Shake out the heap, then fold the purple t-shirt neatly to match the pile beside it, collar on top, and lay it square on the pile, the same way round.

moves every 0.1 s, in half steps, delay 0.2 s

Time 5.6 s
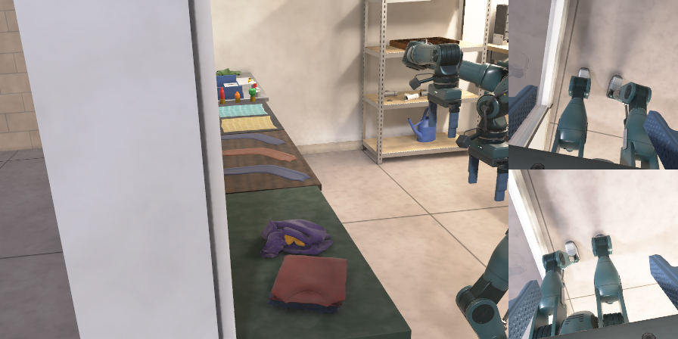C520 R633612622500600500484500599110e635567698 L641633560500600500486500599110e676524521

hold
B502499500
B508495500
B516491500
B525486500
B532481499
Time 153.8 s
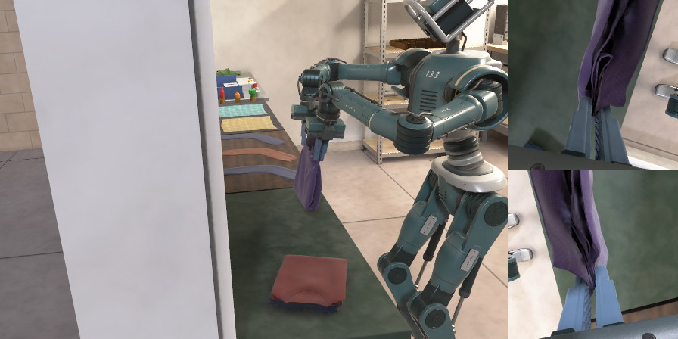C520 R538631674491598481402488483007e568586756 L545631636486598515598512517006e595594568

R497484504502500492500 L499484503501498493500
hold
hold
hold
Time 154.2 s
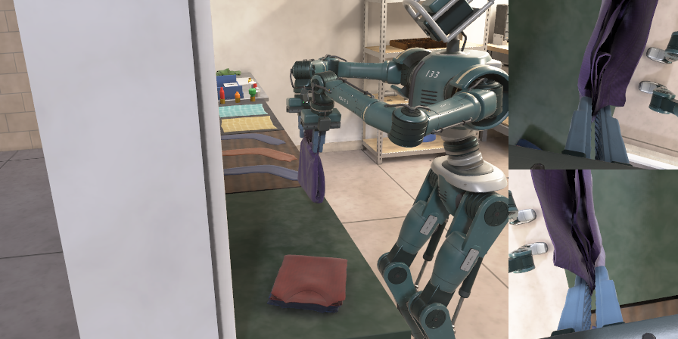C520 R538627675498598482402495482007e567584754 L544627637492598516598505518006e593591570

hold
hold
hold
hold
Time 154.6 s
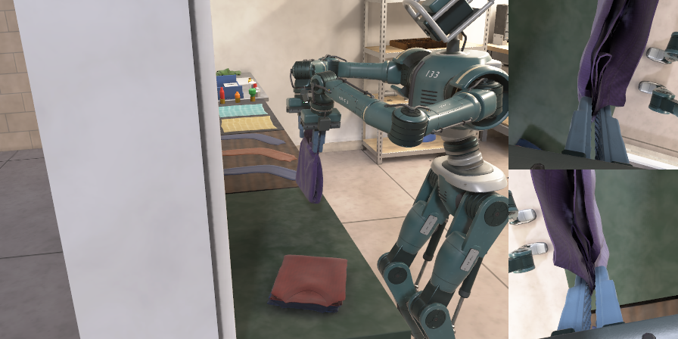C520 R538627675498598482402494482007e567584754 L544627637492598516598505518006e593592570

hold
hold
hold
hold
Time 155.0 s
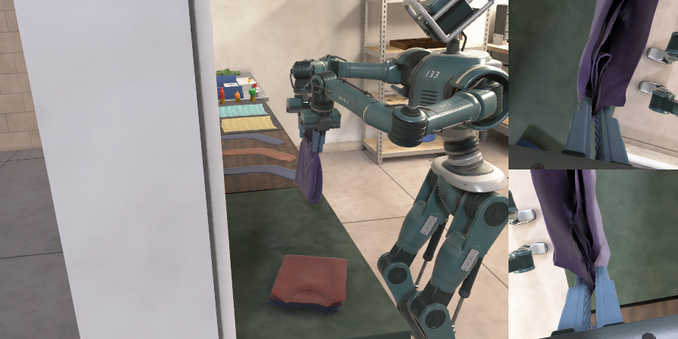C520 R538627675498598482402494482007e567584754 L544627637491598516598506518006e593592570

hold
hold
hold
hold
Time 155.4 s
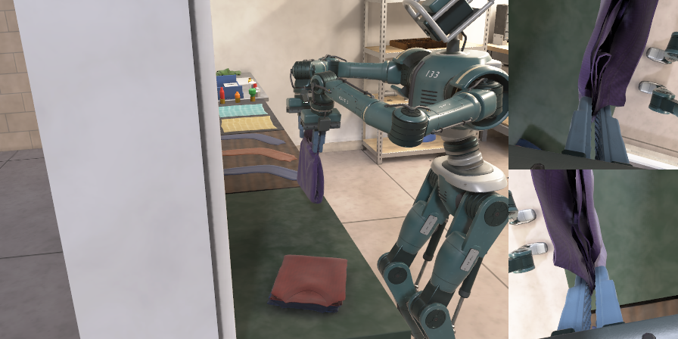C520 R538627675498598482402494482007e567584754 L544627637491598516598506518006e593592570

hold
hold
hold
hold
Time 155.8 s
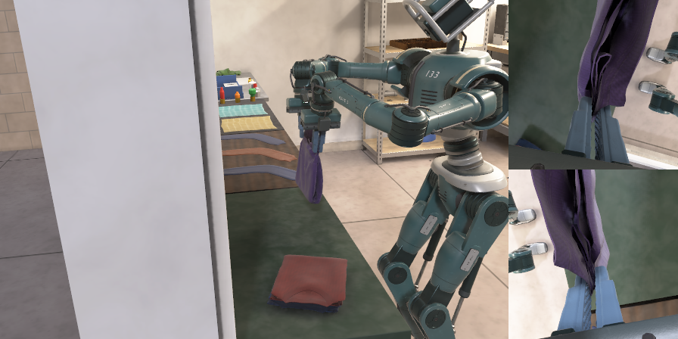C520 R538627675498598482402494482007e567584754 L544627637491598516598506518006e593592570

hold
hold
hold
hold
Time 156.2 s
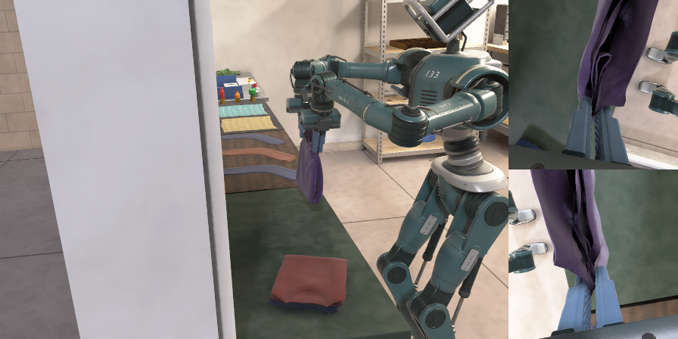C520 R538627675498598482402494482007e567584754 L544627637491598516598506518006e593592570

B501500501
B504499508
B509497519
B514496531
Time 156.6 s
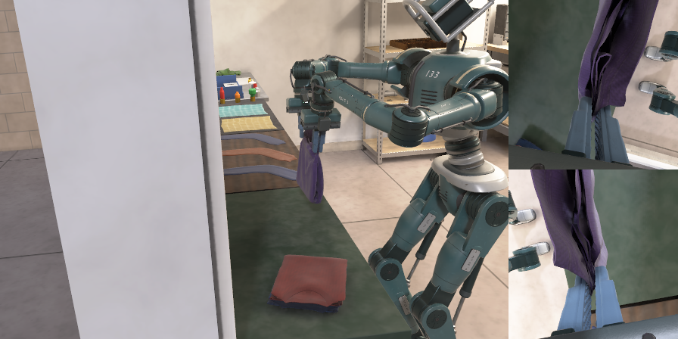C520 R537627673498598482402494481007e566584753 L544627635491598516598506520006e593592570

B519494542
B523493552
B528492561
R499500498499498498500 B531492569
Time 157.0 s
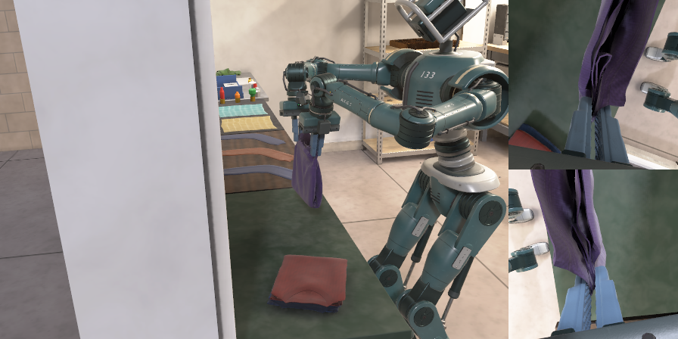C520 R529627658500598482405494468007e550584743 L541627621489598515594506532006e598592563

L499502498502500499490 B534492575
B535491578
B536491580
B536491580
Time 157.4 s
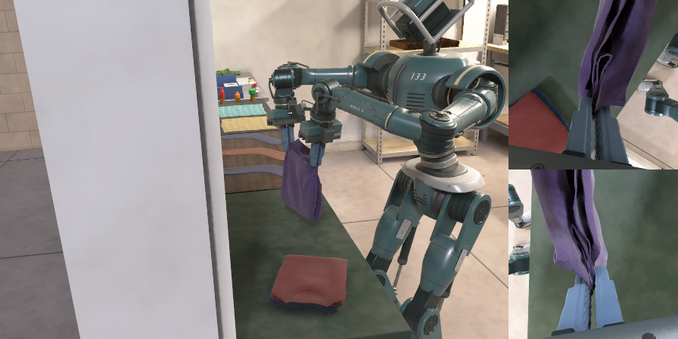C520 R521627633504598482414495450007e523584718 L540627600487598513587505550005e609592553

B535491578
L500500500 B534491575
B531492569
B527493561
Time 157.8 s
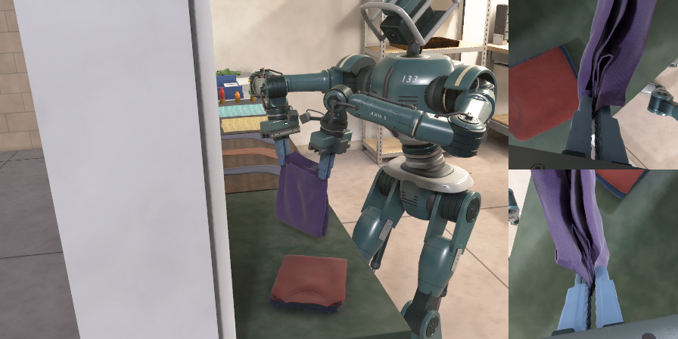C520 R518627603508598484427495432007e501584686 L544627575484598510573505568005e622592545

B523493553
B519494543
R499500503498500501500 B514496532
B509498520
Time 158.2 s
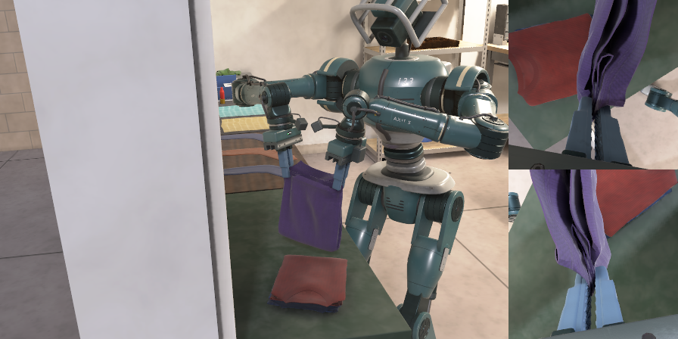C520 R521627582511598486439495421007e490584661 L551627558483598507561505579005e632592542

hold
hold
hold
hold
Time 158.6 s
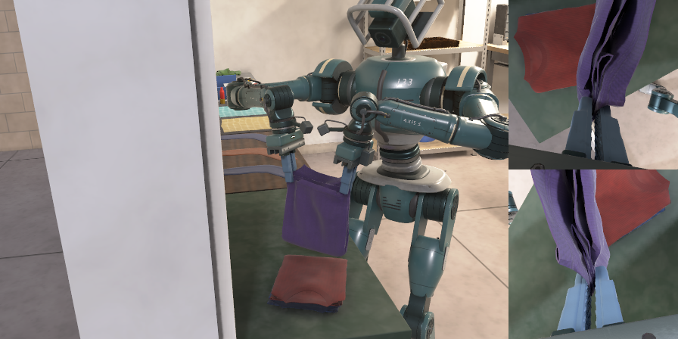C520 R522627577511598485442494419007e488584656 L553627555483598506558505581005e634592541

hold
hold
hold
R499500503 L499500503 B501501500
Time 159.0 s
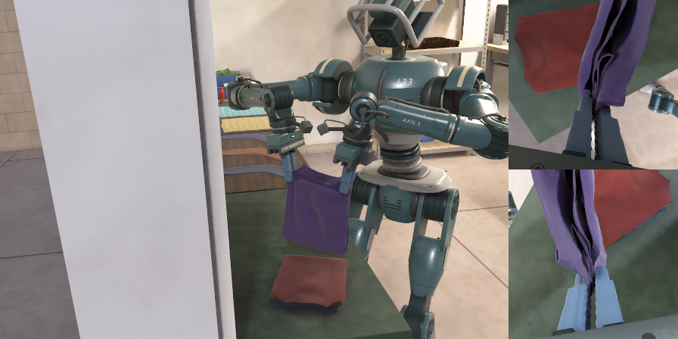C520 R522627578511598485442494419007e488584656 L553627555483598506558505581005e634592541

R498500508 L497500506 B502502501
R497500511500500500500 L495500512 B503503502
R494500515 L494500515500500500500 B504504503
R495500519500502500500 L494500517500502500500 B505505504
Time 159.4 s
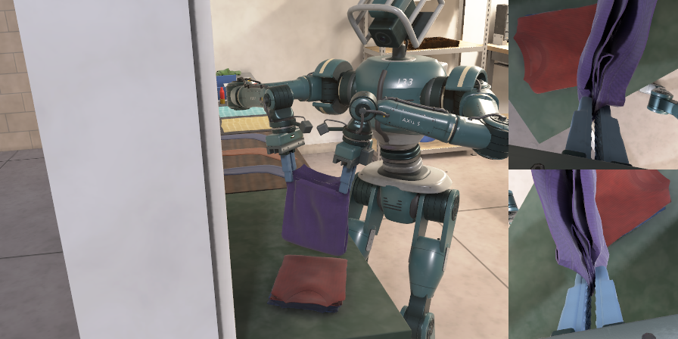C520 R522627578511598485442494419007e488584656 L553627555483598506558505581005e634592540

R494500522 L492500518 B506506504
R491500525 L490500524500502500500 B507507505
R491500530500502500500 L489500526 B507508506
R491500533 L489500529500502500500 B508508506
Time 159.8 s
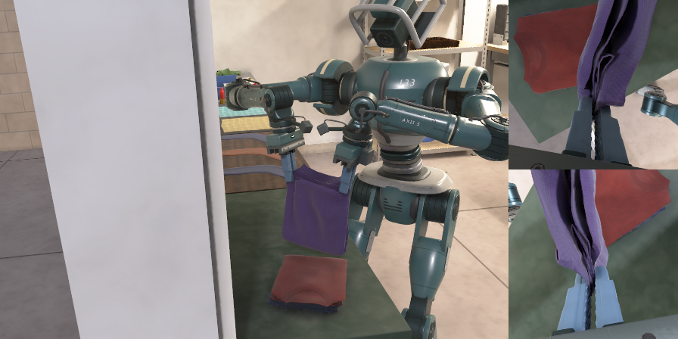C520 R521627578511598485442494419007e486585655 L553627555483598506558505581005e633592538

R490500535502502499500 L488500532 B509509506
R489500538502502499500 L485500536500502500500 B510510507
R487500539 L485500536500502500500 B511511508
R488500541500502500500 L486498537500504500500 B511511508
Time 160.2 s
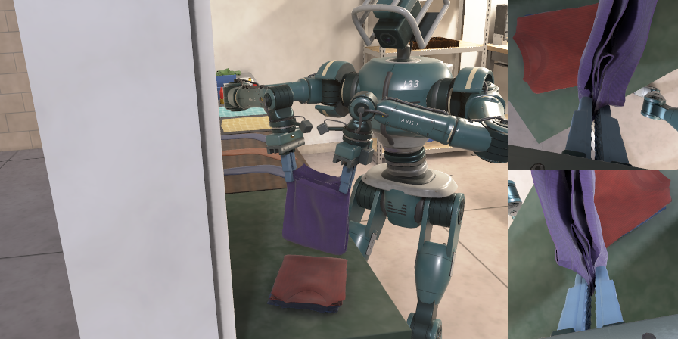C520 R521627578511598485442494419007e485585655 L553627556483598506558505581005e633592534

R487500543500504500500 L485500538 B511512508
R487500546 L482500542502502499500 B512512508
R487500546502502499500 L482500542501502502500 B512512509
R487500543502502499500 L483500539501504502500 B512512509
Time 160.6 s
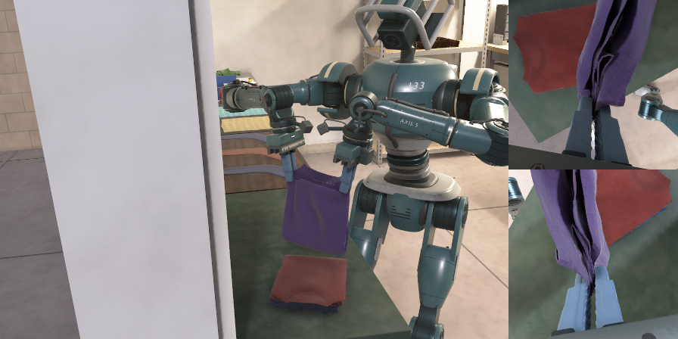C520 R522627578511598485442494419007e484586655 L553627556483598506558505581005e631592529

R486500544500504500500 L484500541 B512512509
R486500544 L485500543500502500500 B512512508
R486502544500502500500 L484500541500502500500 B512512508
R487500543502502499500 L483500539500504500500 B511512508
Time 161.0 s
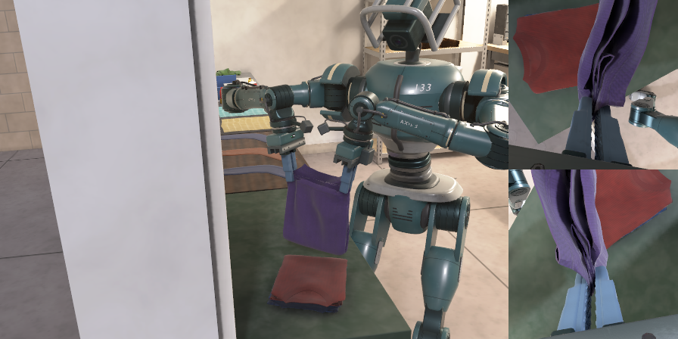C520 R522627578511598485442494419007e484586654 L553627555482598506558505581005e630592525

R488500541 L485498538 B511512508
R489500538500502500500 L485498536502502499500 B510511508
R489500538 L487500535500502500500 B510510507
R489500534500502500500 L488500532500502500500e478490510 B509509506
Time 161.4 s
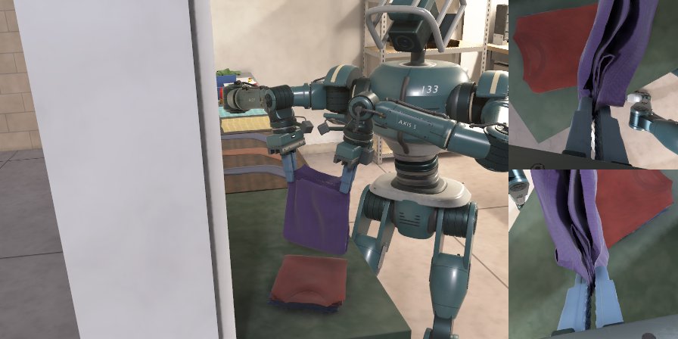C520 R522627578511598485442494419007e485586654 L553627555483598506558505581005e628592521

R491500533 L487500530500502500500 B509508506
R493500529503502501500 L488500525 B508508506
R493500524 L492500523 B507507505
R493500520500502500500 L493500520500502500500 B506506504
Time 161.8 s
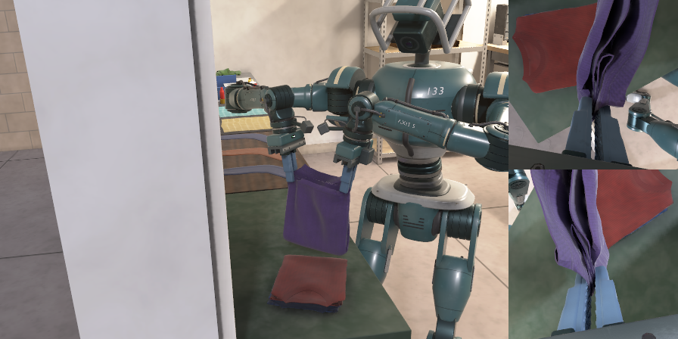C520 R522627578511598486442495419007e487587655 L553627555483598506558505581005e627590518

R495500519 L494500517 B505505503
R494500515 L493500513 B504504503
R499500510500500500500 L496498509 B502503502
R498500505 B501501501
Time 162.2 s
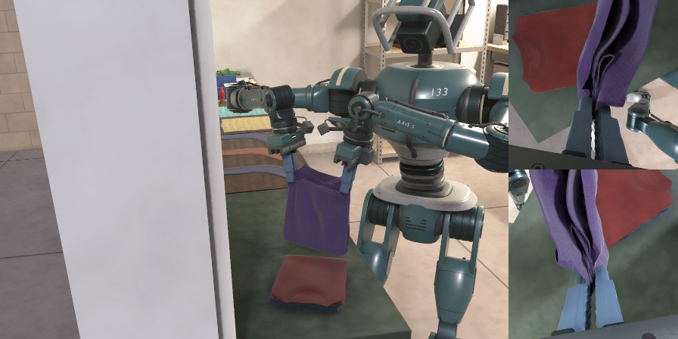C520 R522627578511598485442494419007e488586655 L553627555483598506558505581005e626590516

hold
hold
R500500500
L500500500
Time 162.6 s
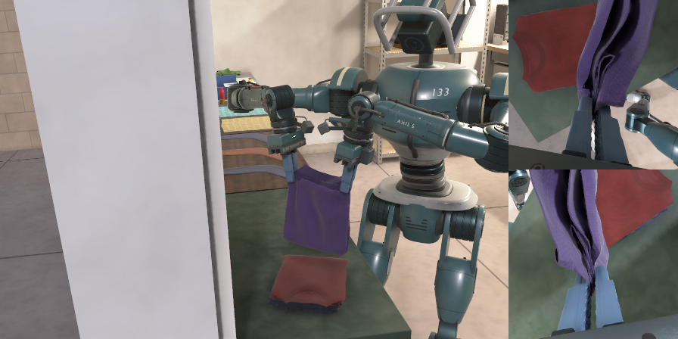C520 R522627578511598485442494419007e488586656 L553627555483598506558505581005e626590516

hold
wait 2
R499500498500496500500 L501500502500496500500
R496500497502492499500 L500500504500492500500
R494502494502488499500 L500502509502488499500
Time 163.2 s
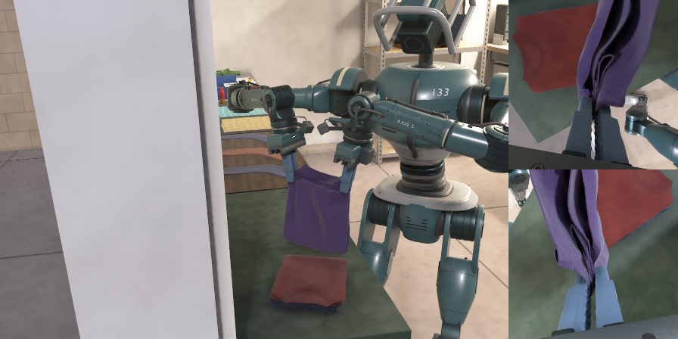C520 R522627578511598485442494419007e488586655 L553627555483598506558505581005e626590516

R493502492502486499500 L501504511502486499500
R492502490502484499500 L501504511502484499500
R491502491502484499500 L501502511502482499500
R491504491502484499500 L501502511502482499500
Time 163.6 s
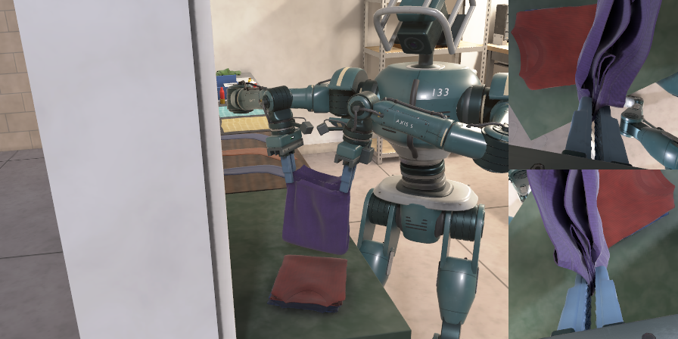C520 R520628577513598488449496414007e488587653 L553628557483598505551504586005e625590517

R492504493502482499500 L501504511502484499500
R493504492502482499500 L501504511502484499500
R493504492502484499500 L501506511504484498500
R493508492502484499500 L501508511504484498500
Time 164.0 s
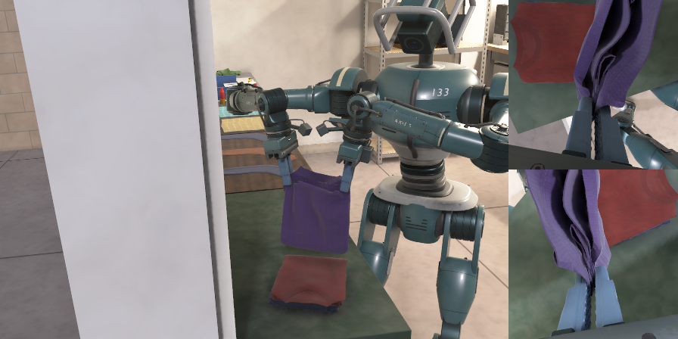C520 R519628575515598491461497408007e487587651 L554628560483598504540503592005e624591517

R492512490502484499500 L501514513502484499500
R492518490502484499500 L499518514502484499500
R493520492502484499500 L500520512502484499500
R494516494502486499500 L500516509502486499500
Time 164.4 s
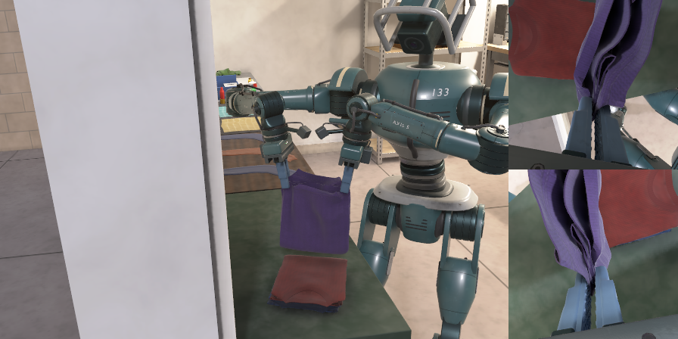C520 R517631573517598494471499404007e487588648 L554631562483598504529501596005e623592518

R497510495501490502500 L501512506502490499500
R498506496 L500506504
R499502498500498500500
R500500500
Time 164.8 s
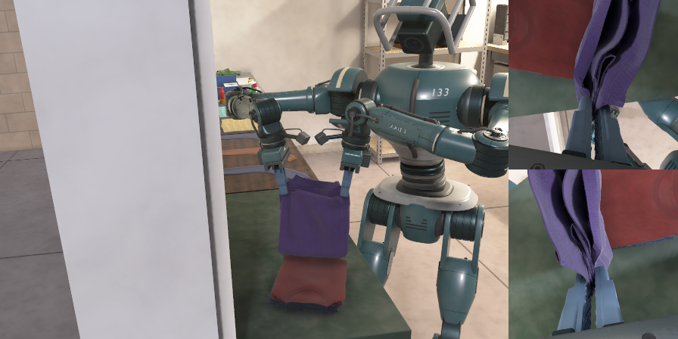C520 R516634572517599496480500402007e487589646 L554634564483599504521500598005e622594519

hold
hold
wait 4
R499506498 L499506498501498502500
R498512496502500499500 L500512496
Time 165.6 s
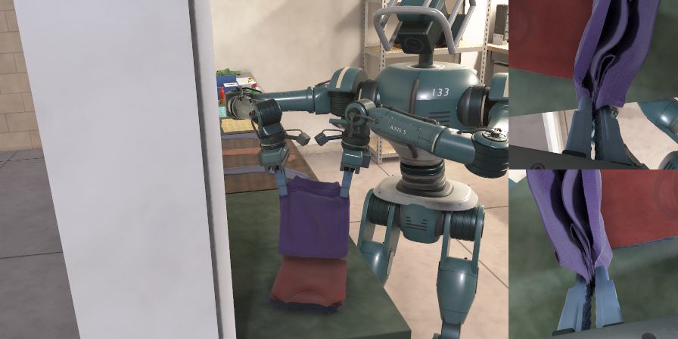C520 R516634572517598496480500402007e487589647 L554634564483599504521500598005e622594519

R498520492504500500500 L500520491503498501500
R498522488504500500500 L498522488
R497522481504500500500 L497524481504500498500
R496520480504498498500 L495520478504500500500
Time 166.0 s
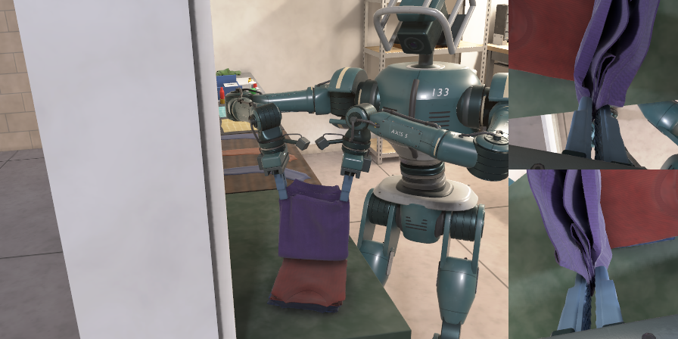C520 R516638570517598499479502402007e487590644 L553638562483598505520499598005e624596518

R495518478504498498500 L495518478504500500500
R496518477 L496518477504498500500
R495518475503500501500 L496518477
R494518476504500500500 L494518476504500498500
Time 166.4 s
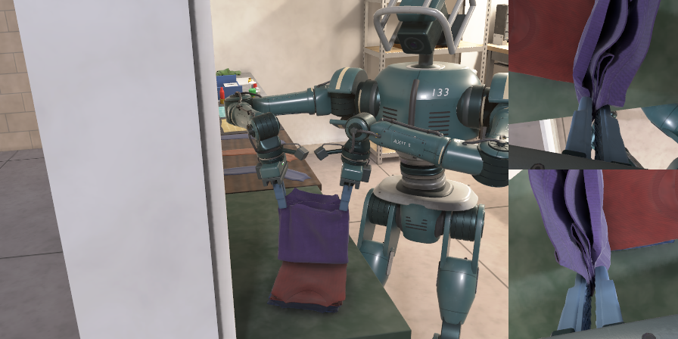C520 R515642566518598501480505402007e487592639 L552642558483598508520495598005e626599517

R495518478504500500500 L494518476504500498500
R495518478 L495520478504500500500
R496518477502500499500e503502476 L496520477
R495518478504500498500e503500473 L496518477503498501500
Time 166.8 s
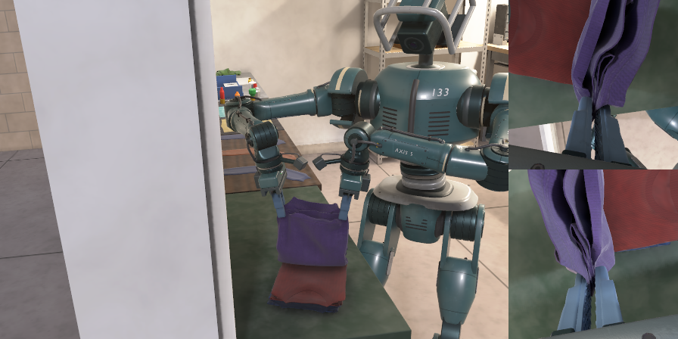C520 R514646560518598503480507402007e487594633 L551646552484598511520492598005e628601517

R495520478 L495520478
R495520478503500501500 L496520480504500498500
R496520480 L496520480
R496520480503500501500 L495520478503500501500
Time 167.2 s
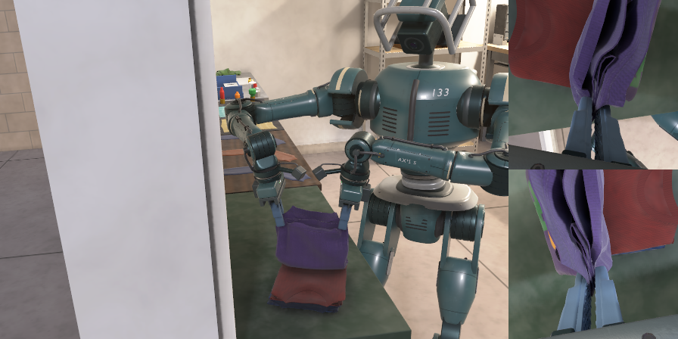C520 R513650556519598505479509403007e488595628 L550650548484598512520491598005e629604516

R496520480504498498500 L496520477503500501500
R495520478 L496520477
R497516481502500499500 L498516483502498499500
R498512488 L498512488502498499500
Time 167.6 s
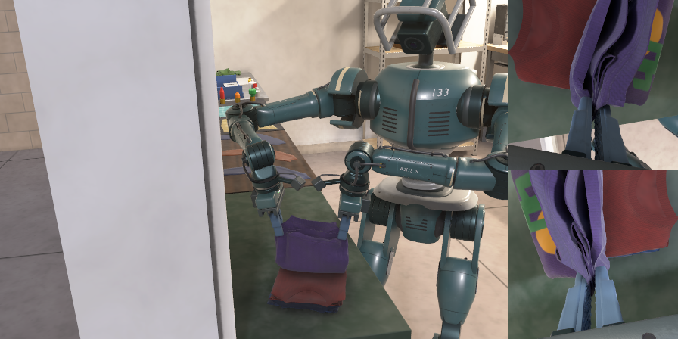C520 R512654551520598508480512403007e489597622 L549654543485598514520489597005e630606517

hold
hold
hold
hold
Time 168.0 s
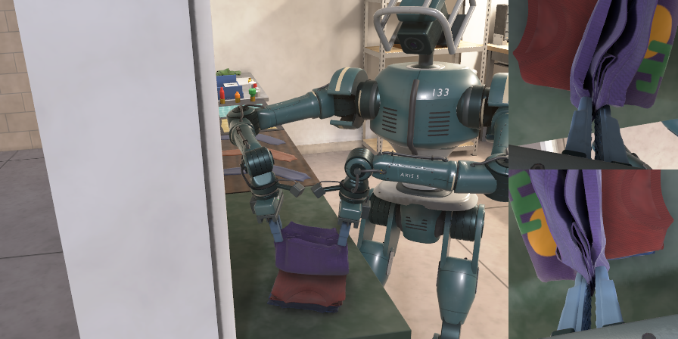C520 R512656550520598508480512403007e490597621 L549656542485598515520489597005e630607517

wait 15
R502494504 L500494504
R503488510 L501486511500500500500
R505478518498500501500 L504478516498502501500
R505472522 L504474520e498482496
R506470524498500501500 L505470522497502499500
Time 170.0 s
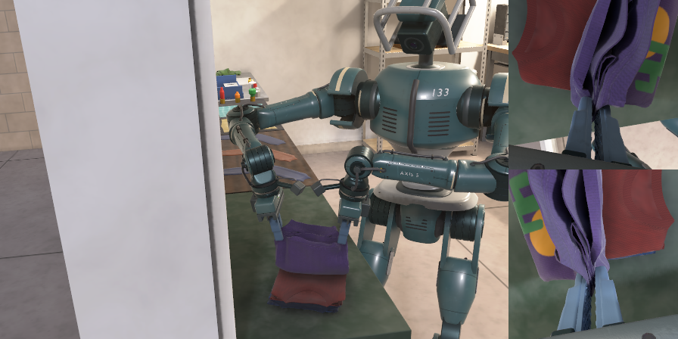C520 R512654551519598508480512403007e489596623 L549654543485598514520489597005e630605517

R506472524498500501500 L506470524
R507470526497500499500 L506470524497500499500
R507470526497502499500 L506472524498500501500
R507472526496502502500 L505472525496502502500
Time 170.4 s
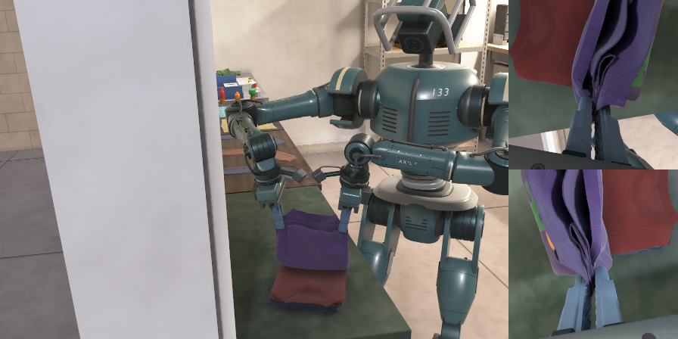C520 R513648556518598505479509403007e488594629 L551648548485598513521491597005e629602516

R508476527496500502500 L506474527
R509478529 L508478527497502499500
R507478530497500499500 L509480529496500500500
R508478532496502500500 L507478530
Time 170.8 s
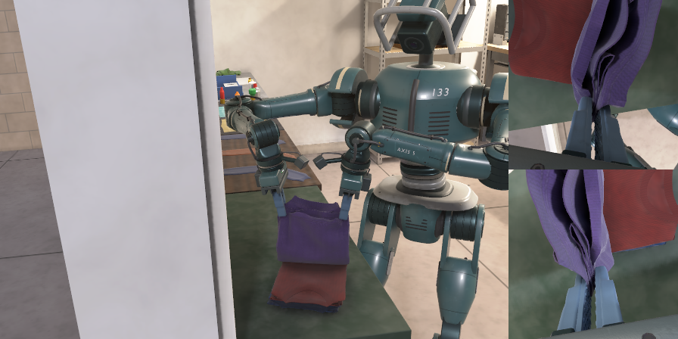C520 R515641563518598502478506403007e487592635 L552641554485598510523493597005e628599516

R508480532 L507478530496500500500
R510482531497500499500 L507482530496502500500
R510484531497500499500 L508484532
R510488535496500502500 L510488531498500501500
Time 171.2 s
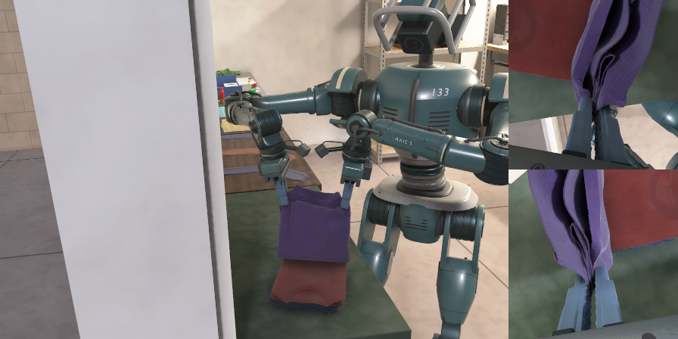C520 R517637568517598500477504403007e487591642 L554637560484598507523497597005e625596517

R510494535496502502500 L511492533498502501500
R508496527 L508496527498502501500
R506498519 L504498520
R504500511 L503500510
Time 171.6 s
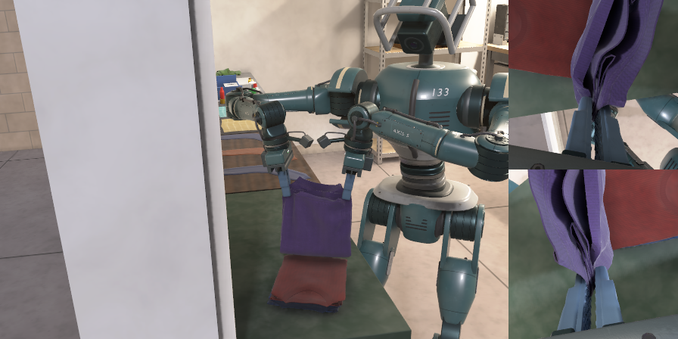C520 R519635575516599496476500403007e487590650 L556635566483598506525499597005e623595518

hold
hold
hold
R496506497 L499508498
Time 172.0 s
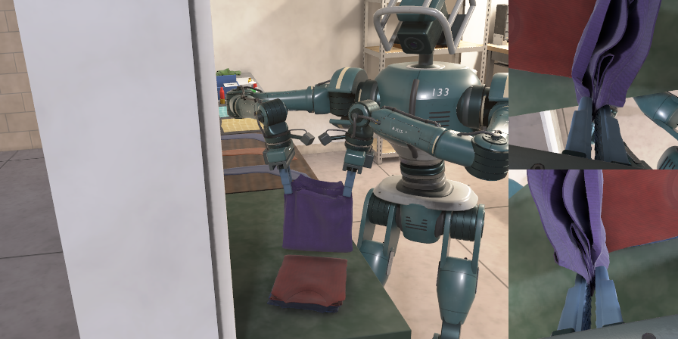C520 R519635577517599497476501403007e487590651 L556635568483598505525499597005e623595519

R495514496 L497514495
R495520487502500499500 L495520487
R495520478504500498500 L495520478502498499500
R492518473505500497500e496500472 L493520472504498498500
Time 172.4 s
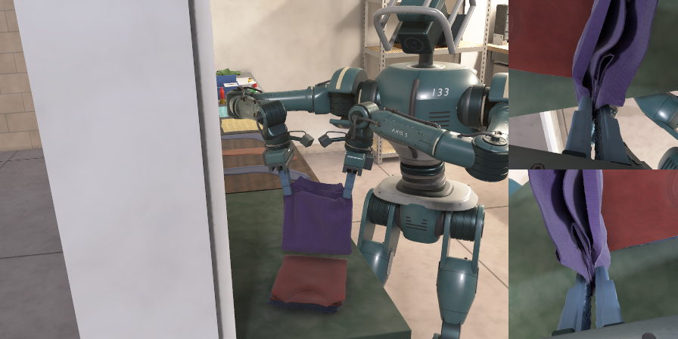C520 R519638576517599497476501403007e487590650 L556638567483598506525499597005e623597519

R492516473 L493516470505498497500
R493514472504500500500 L493516472504500500500
R493516472504498500500 L493516472504500500500
R493518470504500500500 L493518472504500500500
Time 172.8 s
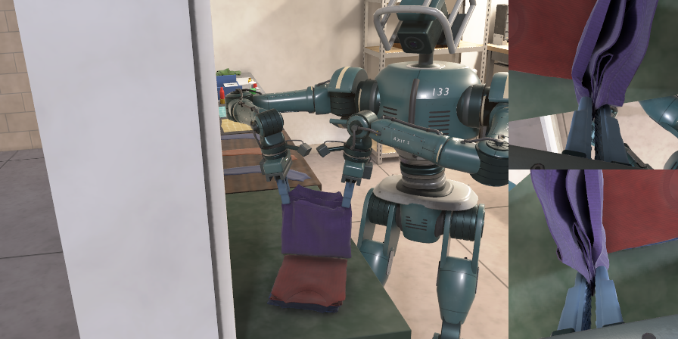C520 R517641570518598500475505403007e487591643 L554642561484598508524495597005e626599517

R492520473504500498500 L492518473
R493520474 L493520474502500499500
R493520474502500499500 L494522473504500498500
R494522473503500501500 L494522473
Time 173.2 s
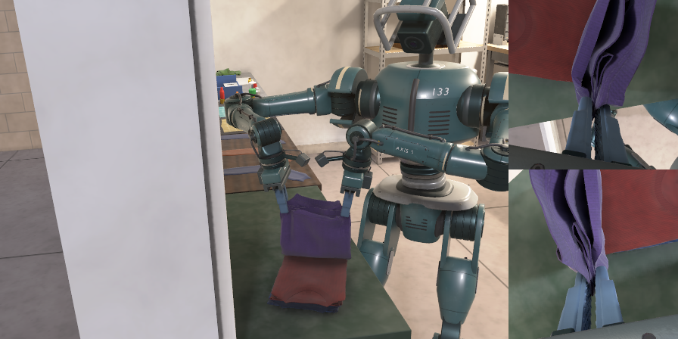C520 R516645565519598503476508403007e487593637 L553645555485598511524493597005e628601517

R494522473503500501500 L494522473503498501500
R494522473503500501500 L493522474503498501500
R493520474504500498500 L493522474504500500500
R493520474 L494520473
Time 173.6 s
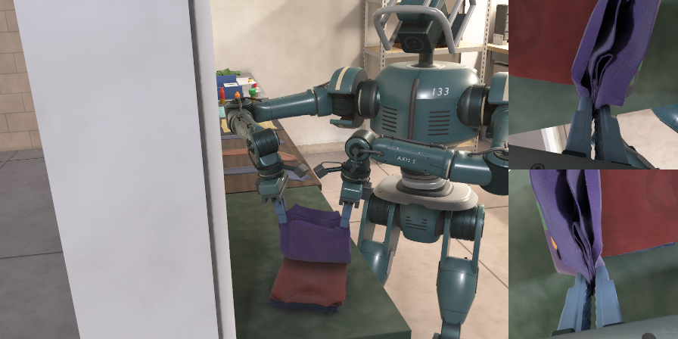C520 R515650560519598505475509404007e488595630 L552650550485598513524491597005e630604517

R493522474502498499500 L494522473502500499500
R493522474503500501500 L493522474504498498500
R494524476504500500500 L493522474
R494524476504500500500 L494522476504500500500
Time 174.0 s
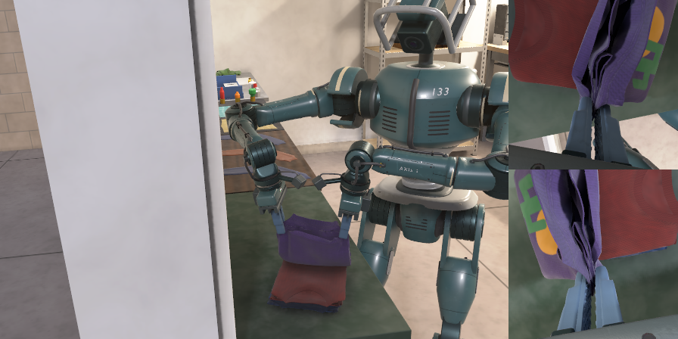C520 R513655553520598507476512404007e489597624 L550655544486598515524488596005e630606517

R494524476504500500500 L495524478504500500500
R496518480 L497520481
R497514486502500499500 L497514486502500499500e499496498
Re501496490 Le499496498
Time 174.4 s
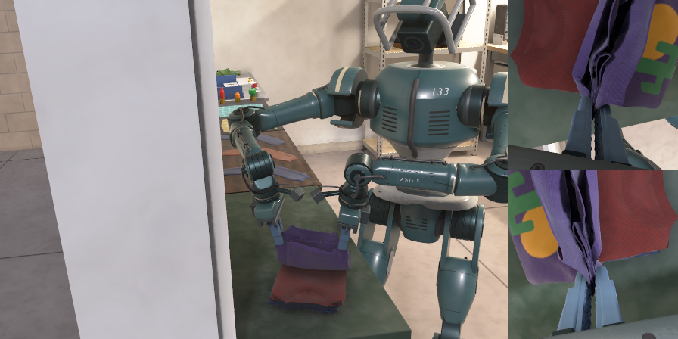C520 R512660549520597510476515404007e491599618 L549660539487597518524486596005e630608517

hold
L500500500
hold
hold
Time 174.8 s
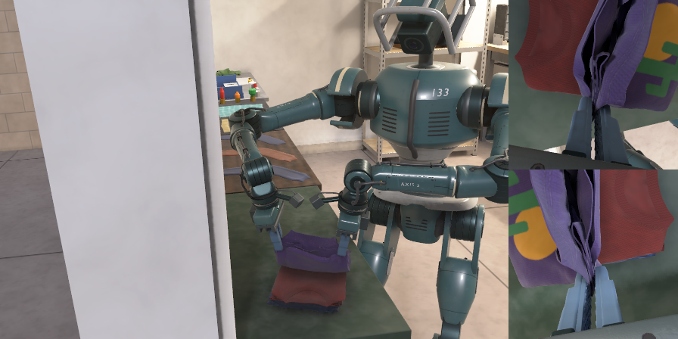C520 R512660548520597510476515404007e491599617 L549660538487597518524485596005e630608517

hold
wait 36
R500504496502498499500 L498504496
R498508492 L498508492503500501500
R497514486504500498500 L498514488504500500500
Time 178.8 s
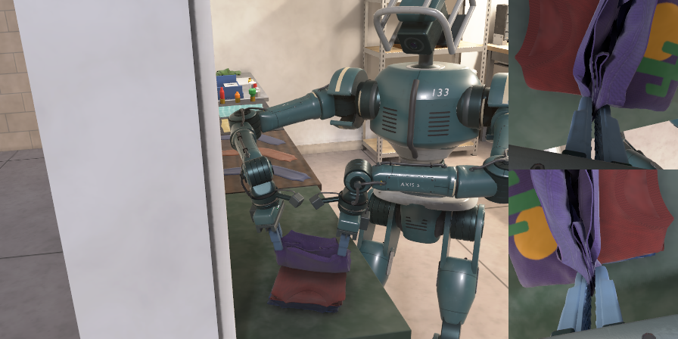C520 R511661547521597511476515404007e491599617 L549661538487597518524485596005e630608517

R498518483 L498518483504498500500
R497520481504500500500 L495520482504500500500
R494520481 L495520482504500500500
R496520480504498500500 L495520482
